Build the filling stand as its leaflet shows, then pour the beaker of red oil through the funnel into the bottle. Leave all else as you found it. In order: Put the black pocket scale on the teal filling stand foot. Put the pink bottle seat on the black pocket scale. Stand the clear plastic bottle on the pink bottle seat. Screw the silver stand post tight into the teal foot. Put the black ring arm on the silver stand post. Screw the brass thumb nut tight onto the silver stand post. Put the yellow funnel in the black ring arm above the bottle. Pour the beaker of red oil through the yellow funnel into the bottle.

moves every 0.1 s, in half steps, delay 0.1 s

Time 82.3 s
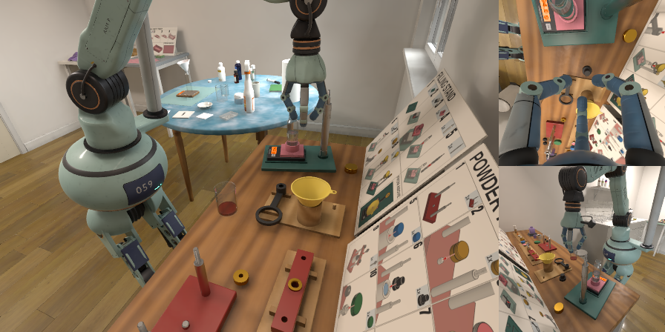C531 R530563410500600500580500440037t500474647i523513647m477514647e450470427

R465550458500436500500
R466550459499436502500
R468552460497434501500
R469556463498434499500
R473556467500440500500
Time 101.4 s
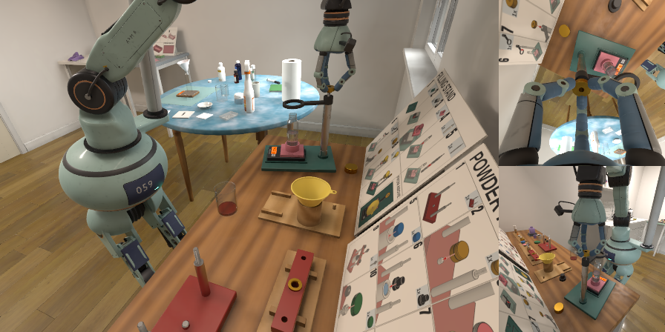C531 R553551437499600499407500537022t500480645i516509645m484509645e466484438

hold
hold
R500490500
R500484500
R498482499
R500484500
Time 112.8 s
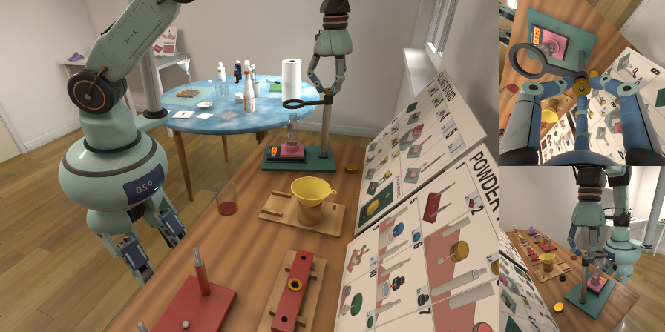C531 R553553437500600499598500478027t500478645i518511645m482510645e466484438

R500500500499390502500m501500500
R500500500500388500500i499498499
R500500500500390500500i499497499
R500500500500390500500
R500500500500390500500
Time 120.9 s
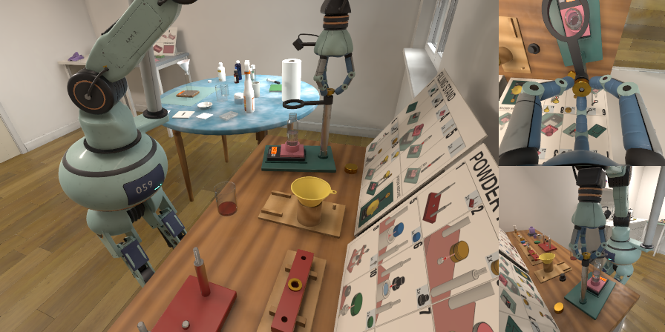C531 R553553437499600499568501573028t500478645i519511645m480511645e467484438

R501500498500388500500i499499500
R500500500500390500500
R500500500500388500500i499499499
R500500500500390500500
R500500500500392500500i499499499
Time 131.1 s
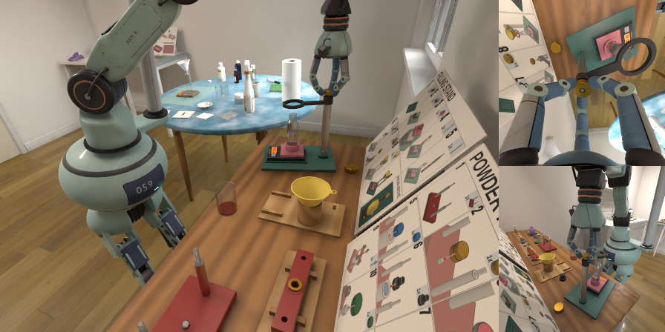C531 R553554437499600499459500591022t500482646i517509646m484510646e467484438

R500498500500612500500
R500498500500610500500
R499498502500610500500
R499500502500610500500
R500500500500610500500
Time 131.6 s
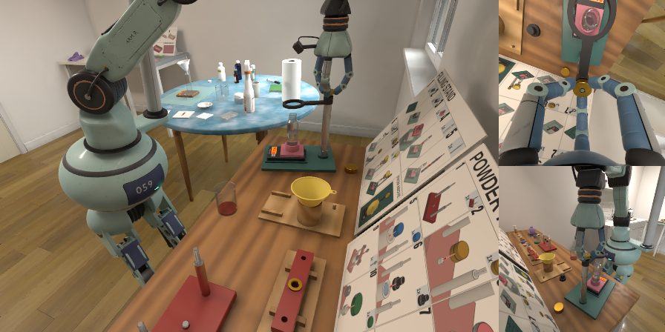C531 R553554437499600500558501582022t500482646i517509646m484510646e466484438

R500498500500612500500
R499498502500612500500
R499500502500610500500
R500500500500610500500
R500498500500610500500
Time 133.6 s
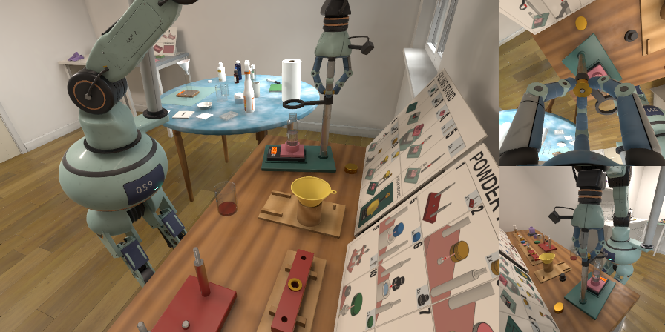C531 R553554437499600499403499478022t500482646i517510646m483509646e467484438

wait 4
Rt500512494i484492491m515490491
Rt500502499i497498499m503498499
Rt500498500i501501500m499501500
Rt500496500i503502500m497502500
Rt500496500i503502500m497502500
hold
Rt500498500m498501500
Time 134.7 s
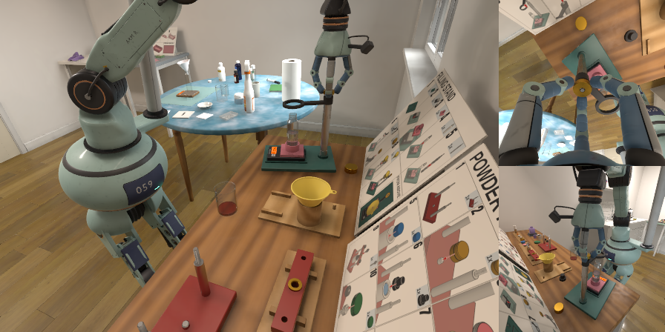C531 R553554437500600499403499477031t500477646i521512646m480512646e467484438

R500500500t500498500i501501500
R500500500500484500500m499501500
R500500500500444500500
R500500500500410500500i501500500
R500500500500398500500m499500500
R500500500502398501500
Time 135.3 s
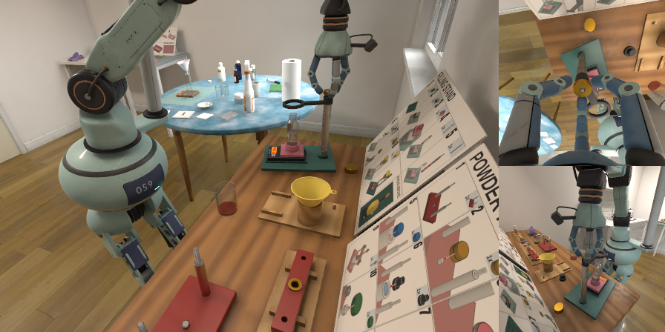C531 R553554437500600499418499442034t500475646i522513646m478513646e466484438

R500500500502398501500
R500500500500394500500
R500500500500396500500
R500500500500396500500
R500500500500398500500
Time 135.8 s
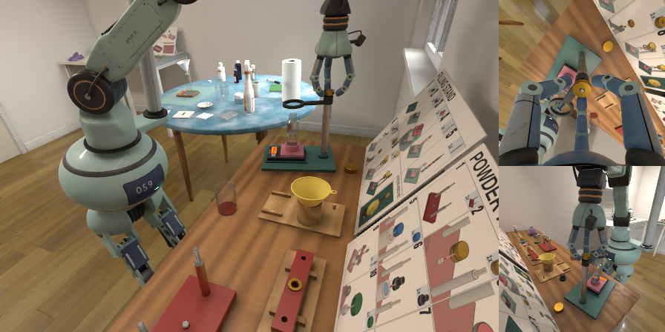C531 R553554437500600499503499400035t500475646i522513646m478513647e467484438

R498500499500396500500
R498500499500396500500
R500500500500396500500
R500500500500394500500
R500500500500396500500
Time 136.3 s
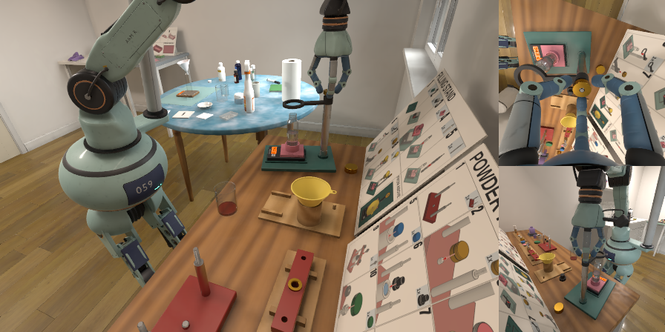C531 R552554437500600499584500446035t500475646i522513646m478513647e466484438

R500498500499398502500
R500498500499398502500
R500500500500398500500
R500502500500398500500
R500500500500398500500
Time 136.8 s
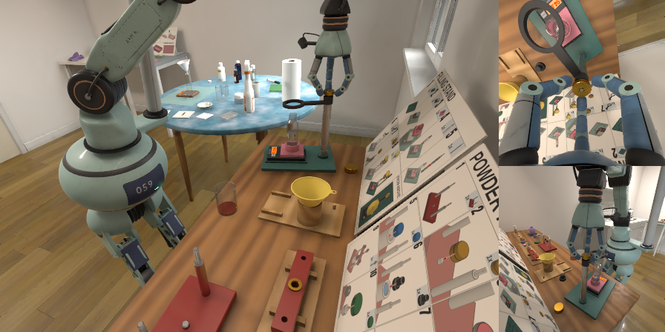C531 R553554437500600499591500540035t500475646i522513646m478513647e466484438

R500500500500412500500
R500500500500450500500
hold
hold
hold
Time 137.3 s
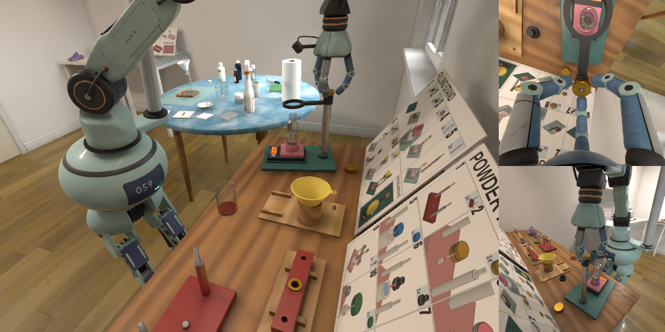C531 R552554437500600499552501585035t500475646i522513646m478513647e466484438

hold
hold
R500502500
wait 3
Rt500504500i496498500m504498500
hold
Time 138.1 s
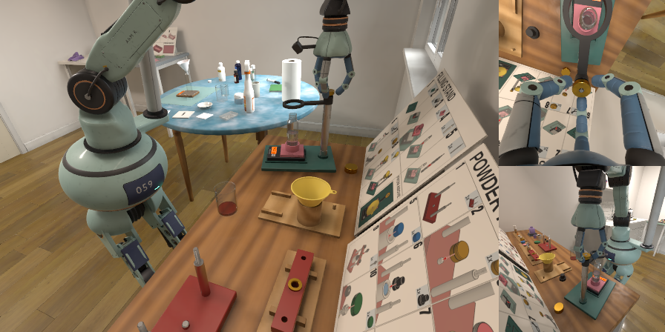C531 R552554437500600499553501585035t500475646i522513646m478513647e466484438

Rt500504500i496498500m504498500
Rt500504500i496498500m504498500
Rt500501500i498499499m503499499
Rt500509496i488493494m513493494
Rt500517492i479488487m522487487
Rt500521489i475486483m525485483
R500498500500514500500
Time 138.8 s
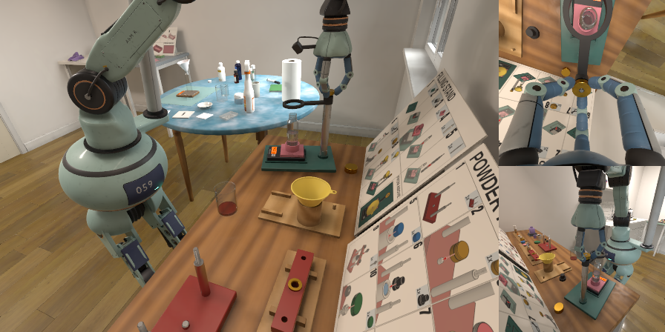C531 R553554437500600499553501585023t500480646i517509646m483510646e466484438

R500498500500552500500t500519490i476487485
R500498500500582500500m523486484
R501498498500594500500
R501498498500596500500
R501498498500596500500
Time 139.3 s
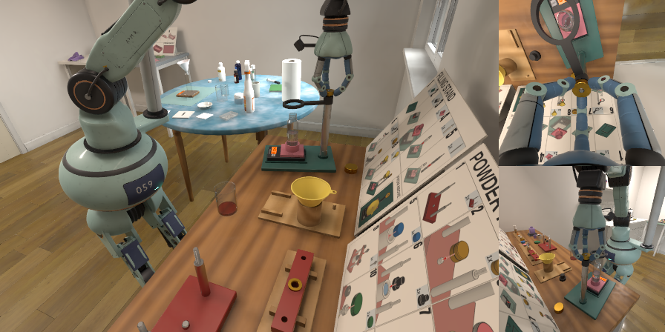C531 R553554437500600499588501547022t500480646i517509645m484509646e466484438

R501498498500596500500
R501498498500594500500
R501498498501596498500
R501498498501596498500
R499498497500596500500
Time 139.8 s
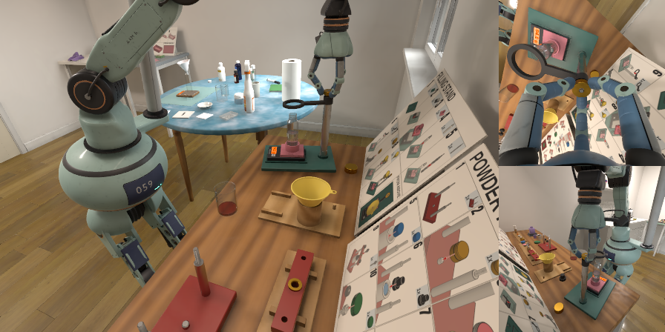C531 R553554437499600499592500460022t500480646i516509645m484509645e467485438

R499498497500594500500
R498498499498588499500
R498498499498566499500
R501498498500550500500
R499498497500544500500
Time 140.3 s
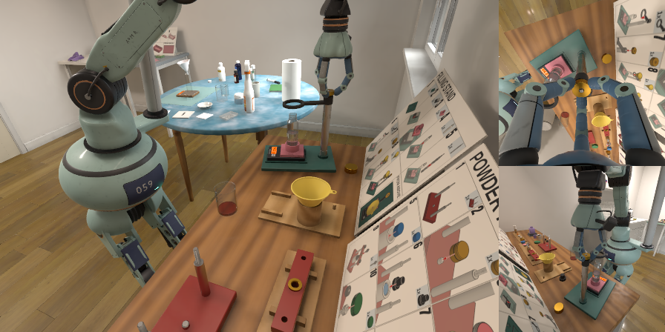C531 R553554437500600499534499406022t500480646i516509645m484509646e466484438

R498498499500542500500i478486486m523487485
R498498499500540500500
R499498497500540500500
R498498499500542500500
R498498499500542500500
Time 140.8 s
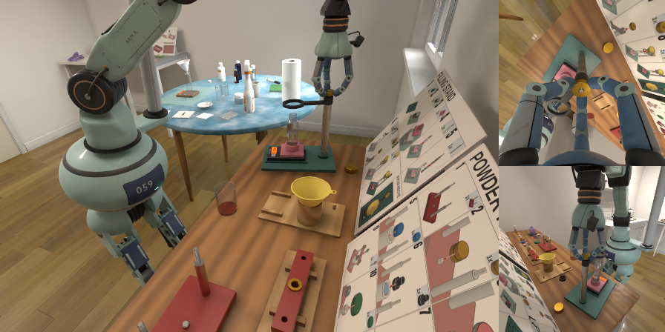C531 R553554437499600500495500400022t500480646i517509645m484509646e466484438

R498498499500542500500
R498498499498542499500
R500498500498542499500
R500498500500542500500
R498498499500542500500
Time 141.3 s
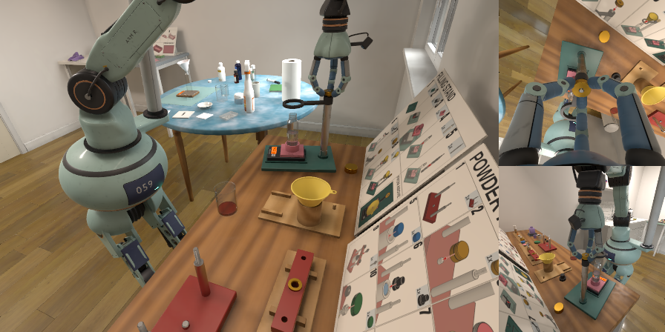C531 R552554437500600499456499410022t500480646i517509645m484509646e466484438

R498498499500540500500
R498498499500542500500
R498498499500542500500
R498498499500540500500
R500498500500542500500t500520489i477487486m523486485
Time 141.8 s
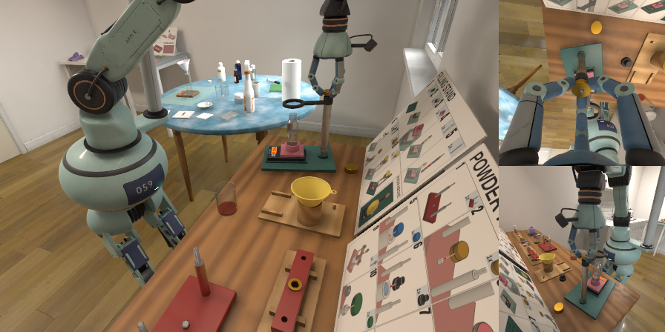C531 R552554437500600500424500435022t500480646i517509645m484509645e466484438

R500498500500542500500
R498498499500534500500
R498498499500518500500
R498498499500506500500
hold
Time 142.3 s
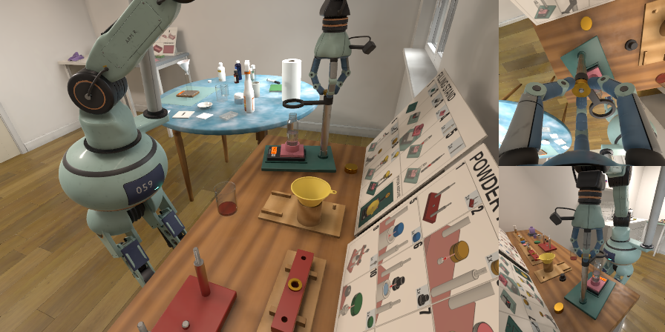C531 R552554437500600500408500461022t500480646i516509645m483509646e466484438

hold
Rt500512494i486492492m514491492
Rt500502499i497498499m503498499
Rt500498500i501501500m499501500
Rt500497500i503502500m497502500
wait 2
R500500500500482500500
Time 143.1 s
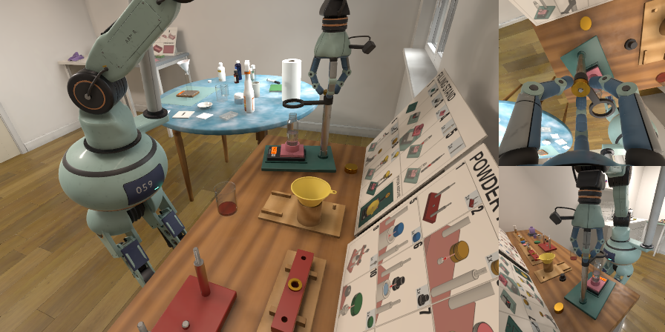C531 R552554437500600500408500462029t500476646i519511646m480510646e466484438

R502500501500440500500
R502500501500406500500i501501500m499501500
R500500500500394500500t500499500i502501500
R500500500500390500500i502501501m499502501
R500500500500388500500t500499501i502501501
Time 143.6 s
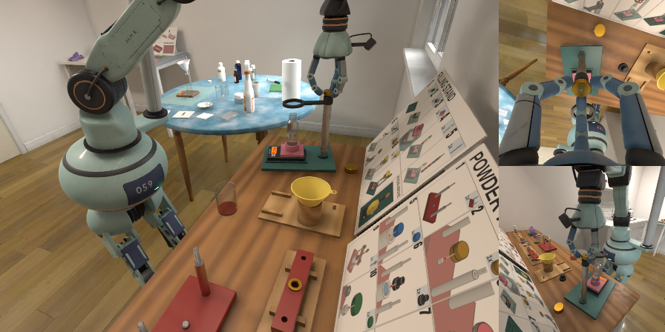C531 R552554437500600500445500416031t500476646i520512646m479511646e466484438

R500500500500408500500m499501501
R500500500500450500500
hold
Rt500499500
hold
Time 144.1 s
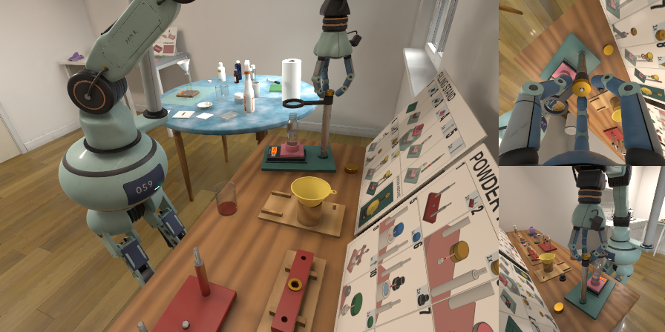C531 R552554437500600500507500400034t500475647i522512646m478513647e466484438

Rt500506500i496498500m505497500
Rt500506500
Rt500506500i496498500m505497500
Rt500501500i496498500m504498500
Rt500507497i493496497m508495496
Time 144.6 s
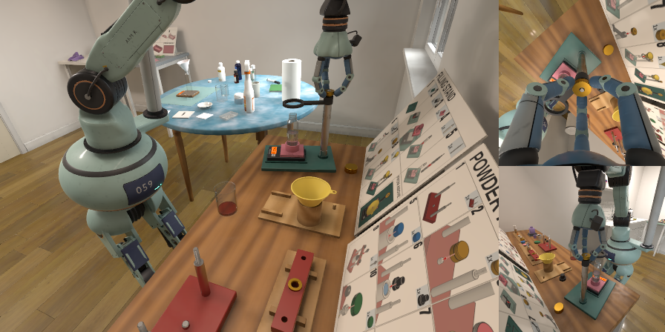C531 R552554437500600500507500400025t500479647i518511647m483510648e466484438

Rt500515493i483490491m517490490
R500500500500506500500t500521489i477487485m524486484
R500500500500522500500m523487485
R500498500500536500500i477487486
R500498500500542500500t500520489i476486484m524485483
R500498500500542500500t500521489
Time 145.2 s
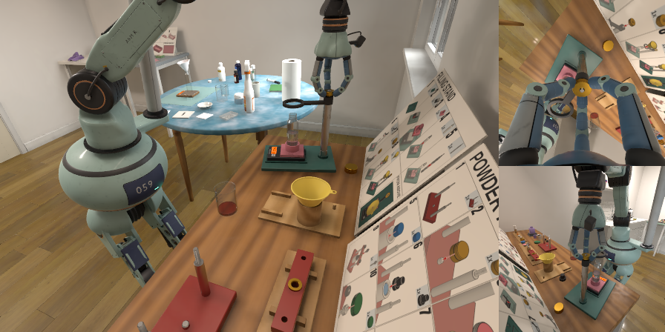C531 R552554437500600500488500401022t500481646i517510646m484510646e466484438

R500498500500542500500
R500498500500542500500
R500498500500542500500
R500498500500542500500
R500498500500542500500
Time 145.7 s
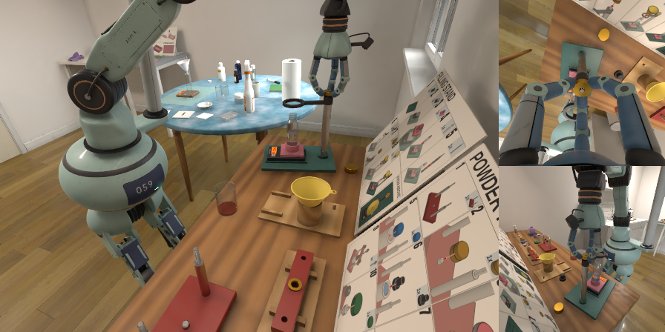C531 R552554437500600500450500413022t500481646i517509646m485509646e466484438

R499498502500542500500
R499498502500542500500
R500498500500542500500
R500498500500540500500
R499498502500542500500
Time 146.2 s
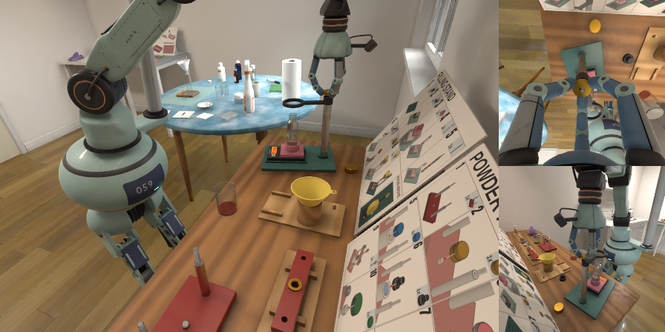C531 R552554437500600500420500440022t500481646i517509646m485509646e466484438

R499498502499542502500
R499498502499542502500
R499498502500542500500
R499498502500534500500
R500498500500518500500
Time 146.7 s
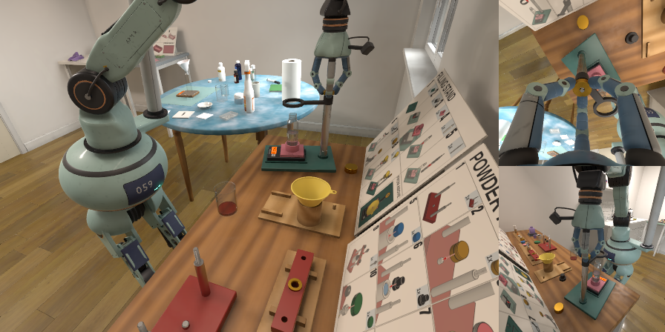C531 R552554437499600500403499475022t500481646i518509646m485510646e466484438

Ri474487484m523484484
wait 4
R499496502
hold
hold
Rt500513494i484491491m515490491
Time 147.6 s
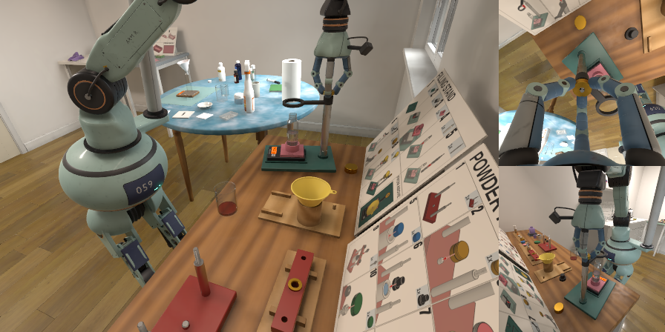C531 R552554437499600500402499480022t500481646i517510646m484509646e466484438

Rt500502499i497498499m503498499
Rt500498500i501501500m499501500
Rt500496500i503502500m497502500
Rt500496500i503502500m496502500
Rm497501500
Rt500499500m497501500
Rt500499500m498501500
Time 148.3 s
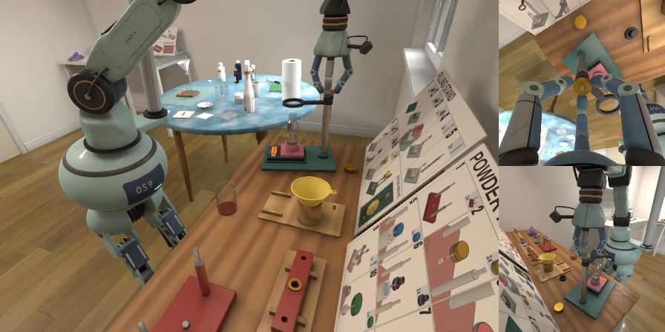C531 R552554437499600500402499480032t500476646i521512647m480512646e466484438

R500500500500486500500m498501500
R500500500500450500500
R500500500500418500500
R500500500500408500500
R501500498500406500500
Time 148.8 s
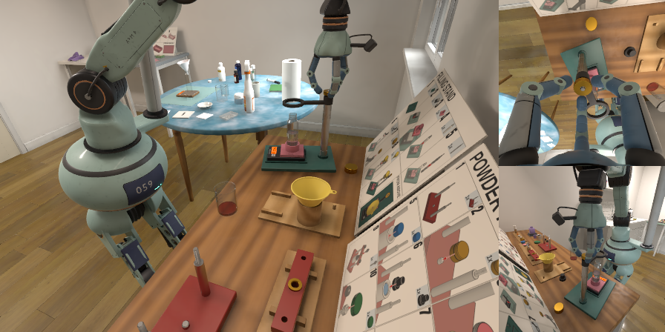C531 R552554437499600500420499440034t500475646i522512647m478513646e466484438

R501500498500404500500
R501500498500404500500
R500500500500406500500
R500500500500422500500
R500500500500456500500
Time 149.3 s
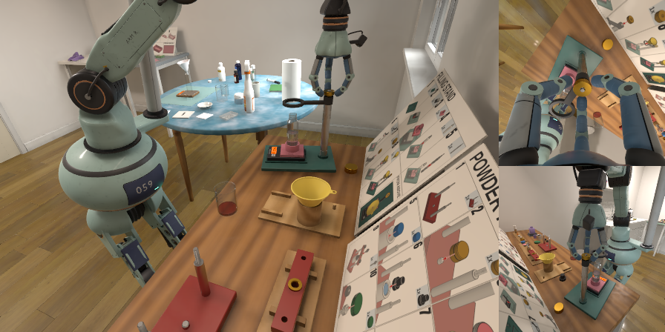C531 R552554437499600499495499400034t500475646i522512647m478513646e466484438

hold
hold
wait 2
R500502500
hold
hold
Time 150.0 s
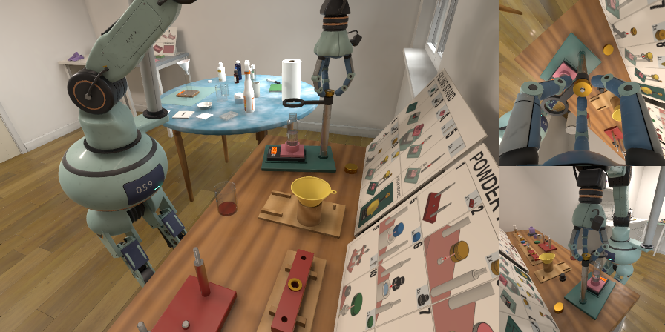C531 R553554437500600499506499400034t500475646i522512647m478513646e466484438

hold
Rt500505500i496498500m504498500
hold
Rt500505500i496498500m504498500
Rt500504500i496497500m504498500
Rt500502499i496498498m504498498
Rt500510495i486492493m514492493
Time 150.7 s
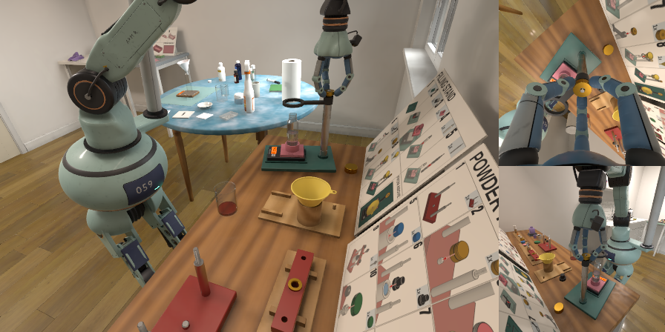C531 R552554437500600499506499400026t500480647i518510647m481511647e466484438

Rt500518491i477487486m522487486
Rt500520489i474486483m525485483
R500500500500506500500
R500500500500522500500m524486484
R500498500500536500500
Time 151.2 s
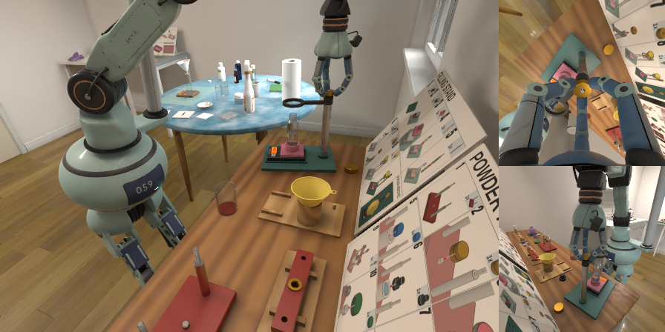C531 R553554437499600499502499400022t500482645i517510646m483510646e467484438

R500498500500540500500
R500498500500542500500
R500498500500542500500
R500498500500542500500
R500498500500542500500
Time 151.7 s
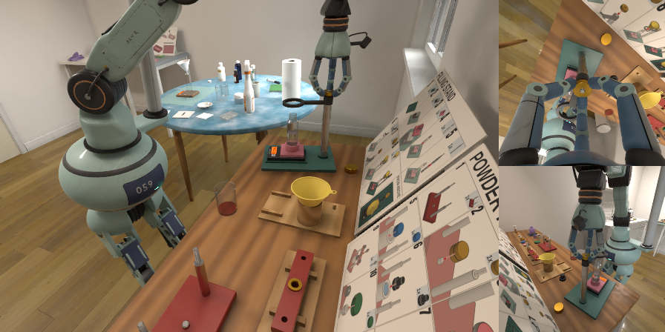C531 R553554437499600499464499407022t500482645i517510646m483510646e467485438

R500498500500542500500
R500498500500542500500
R500498500500542500500
R500498500500544500500
R500498500500538500500m523483485
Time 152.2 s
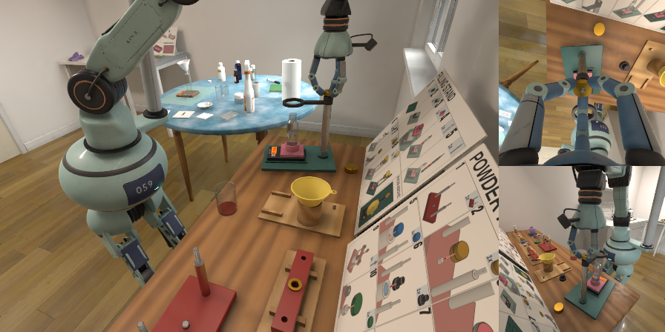C531 R553554437499600499431499428022t500482645i518508646m484511645e467485438

R500498500500528500500
R500500500500498500500i473490484m521482485
hold
hold
hold
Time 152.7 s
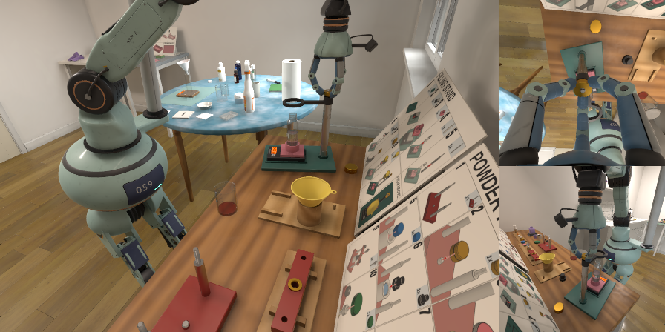C531 R553554437499600499424499435022t500482645i518508646m484511646e467485438

Rt500518490i472490483
R500500500500502500500
R500500500500516500500
R500500500500534500500m521481484
R500500500500542500500
R500500500500544500500
R500500500500534500500
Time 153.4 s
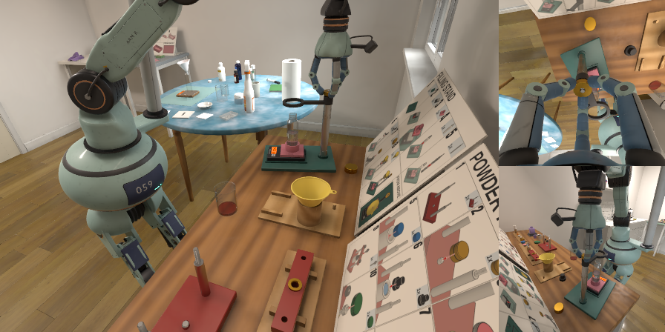C531 R553554437499600500411499455022t500482645i518507646m484511646e467485438

Ri470493483
hold
hold
R500500500500518500500i470495483
R500500500500534500500
